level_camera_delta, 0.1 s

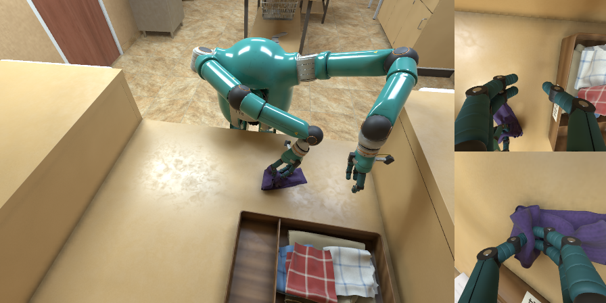R 169 832 565, -45 89 -8, 87 46 17, 4, tips 0 -12 144, 12 10 145, -12 9 145. L 403 716 441, 4 99 -14, -22 -13 -97, 39, tips 0 29 146, 12 -28 147, -12 -28 147. Base. Camera 878, -4 77 64, 100 5 0

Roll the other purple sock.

R503502500500498501496t500520490i500486494m500487494 L500500500500500500501t500500500i500500500m500501500 B500500500
